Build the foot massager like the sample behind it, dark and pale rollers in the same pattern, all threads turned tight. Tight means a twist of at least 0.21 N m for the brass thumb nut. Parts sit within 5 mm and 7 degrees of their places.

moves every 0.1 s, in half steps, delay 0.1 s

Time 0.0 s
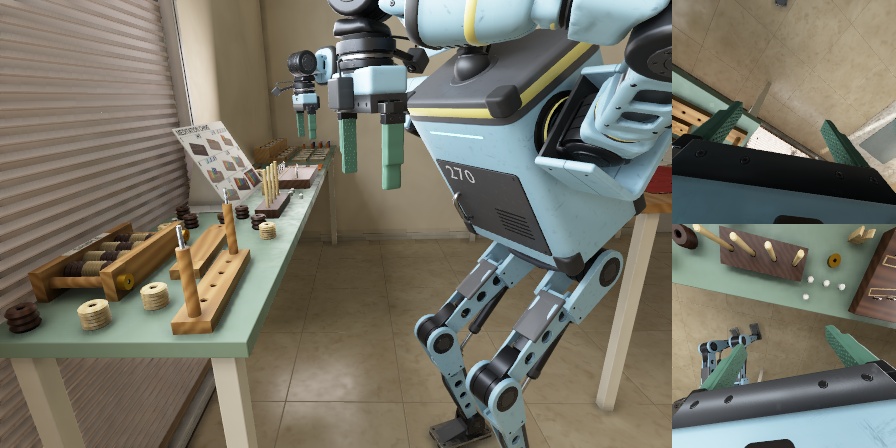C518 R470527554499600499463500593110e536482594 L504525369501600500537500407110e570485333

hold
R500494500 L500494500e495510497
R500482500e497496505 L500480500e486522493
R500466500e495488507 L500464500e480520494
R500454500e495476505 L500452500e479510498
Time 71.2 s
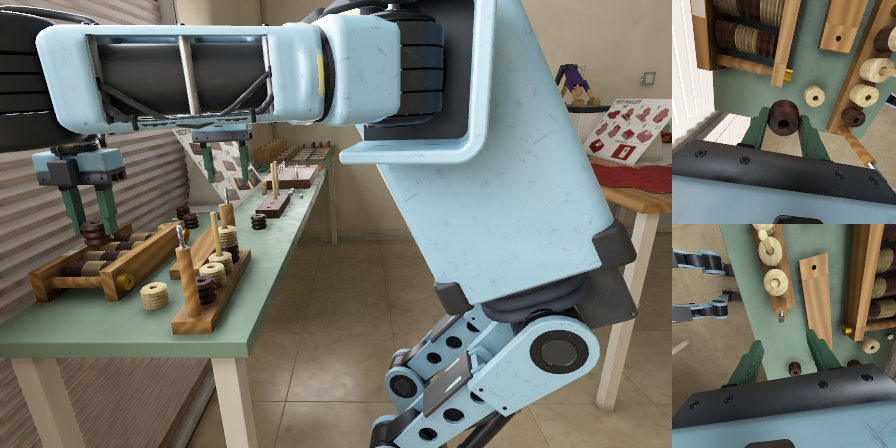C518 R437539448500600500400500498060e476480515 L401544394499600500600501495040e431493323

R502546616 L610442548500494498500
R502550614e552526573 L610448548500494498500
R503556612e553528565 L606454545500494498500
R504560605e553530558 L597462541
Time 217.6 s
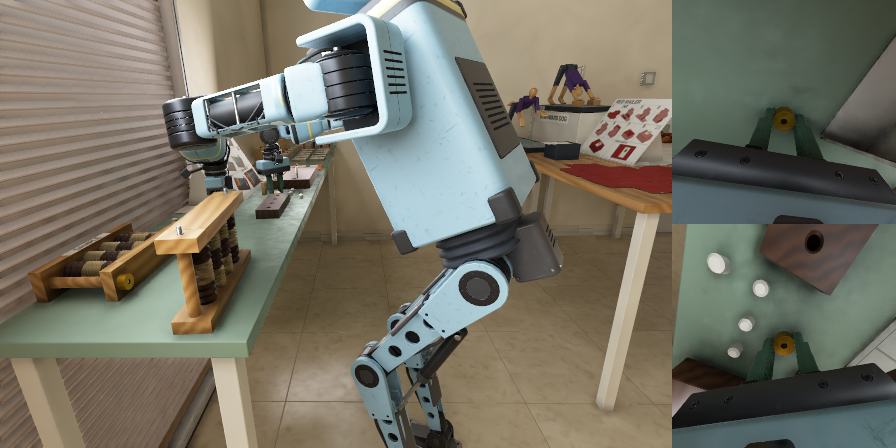C518 R435579581500600500422500438027e511511586 L405581519500600500486500599029e420508445

R499476494500496500500e499480504 L499468494500490500500
R499448486500488500500 L499434488500478500500
R500424473500476500500 L497410476500460500500
R503418458500464500500 L498402464500442500500
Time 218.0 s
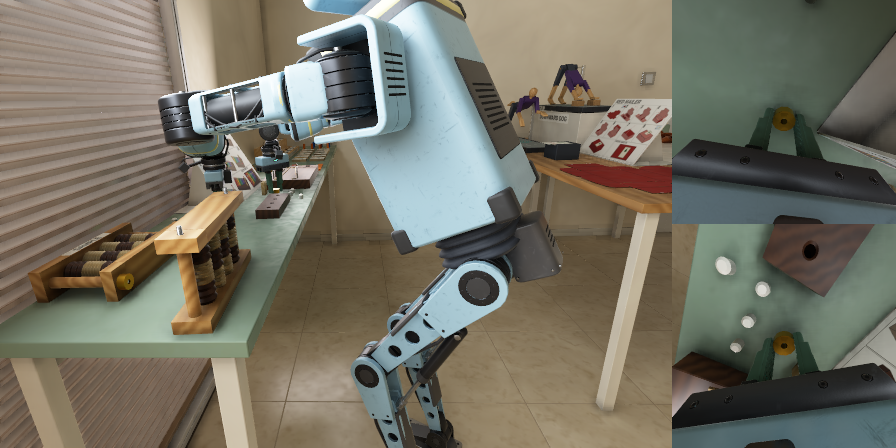C518 R435574580500600500424500435027e511508587 L404574518500600500478500598029e418505443

R504414450500456500500 L497396458500430498500e486442452
R503416448500452498500 L497398456500426498500
R503418448498450498500 L497402456500426498500
R503422446498450498500 L497408458500428500500
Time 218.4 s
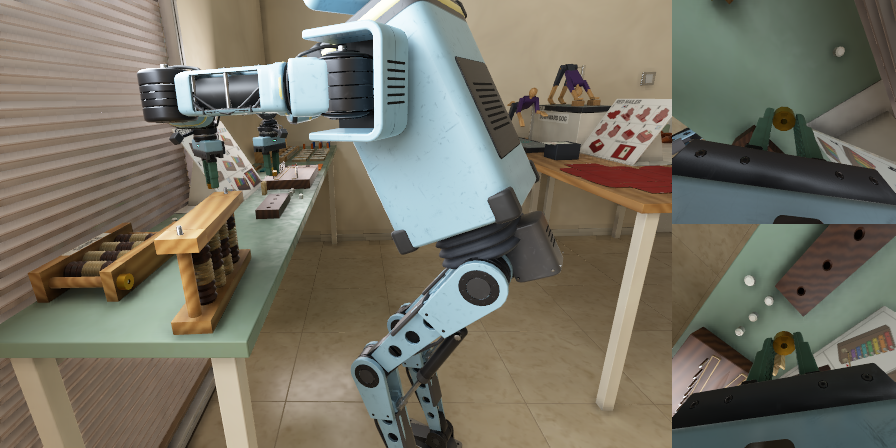C518 R436553568500600501453500412027e511497588 L404550508500600500430500571029e415491430

R503424446500450498500e490458490 L497424466500440500500
R504428450500454500500e490458490 L499446474500456498500
R504444460500464500500e492470491 L499472486500476498500
R502462471498474498500e490480490
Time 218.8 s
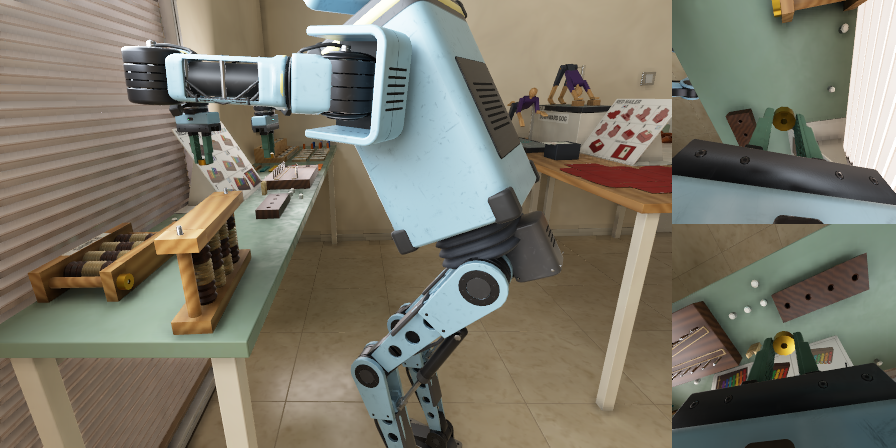C518 R437537557500600501487500401027e508489586 L403535501500600500407500538029e415485425

R499480486498486498500
R499492496500496500500
hold
hold
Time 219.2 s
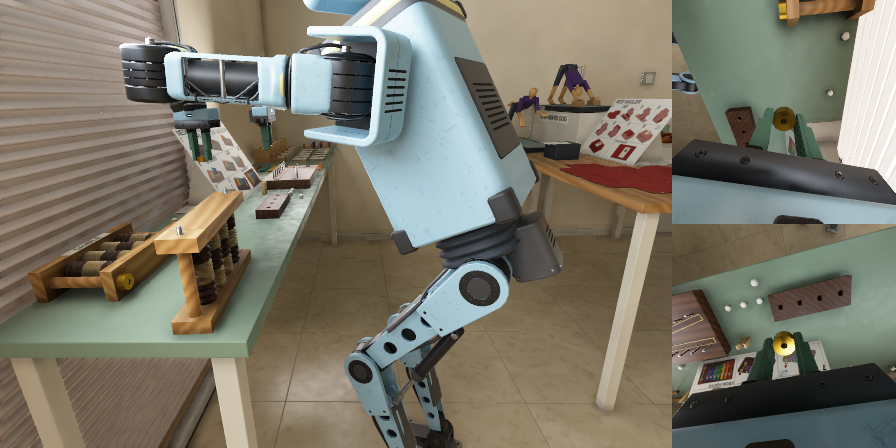C518 R437534554500600500496500400027e507488585 L403535501500600500407500537029e415485425

B500500501
B496503508
B488508520
B480513535
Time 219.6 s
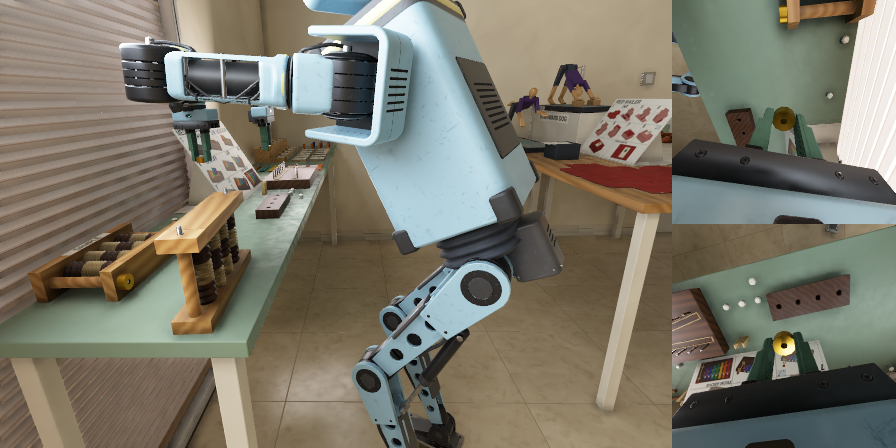C518 R436534550500600500498500400027e505488582 L403535496500600500406500534029e417485419

B472517548
B465521559
B461523566
B459524570
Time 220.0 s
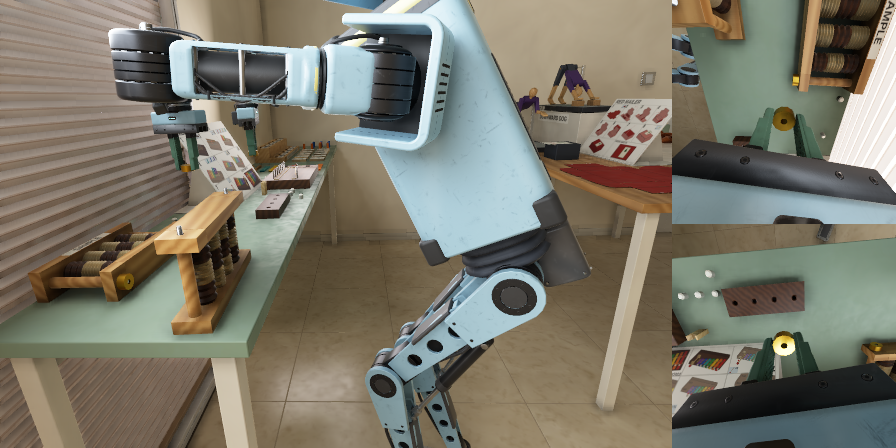C518 R431534515500600500515500401027e494488559 L407535456500600500402500518029e434485383

B458524572
B458524571
B461522566
B467520558
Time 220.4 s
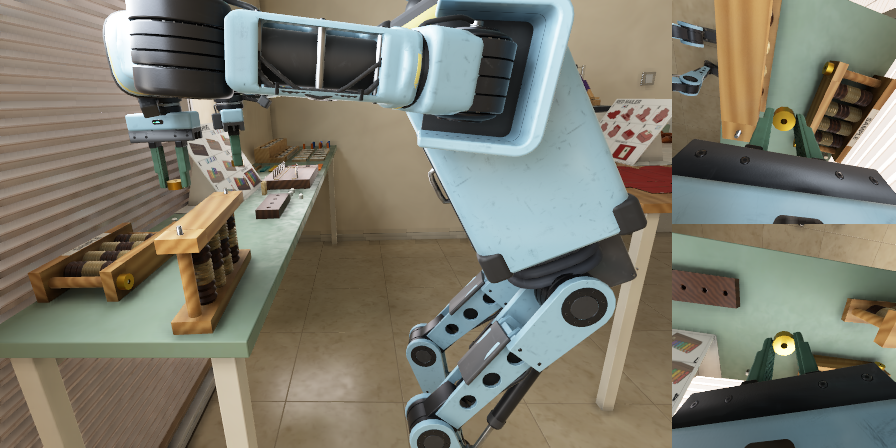C518 R433533471500600501536501407027e485488527 L423535408500600501400500497029e464485343

B473516547
R497502505 B480512535
B488507521
hold
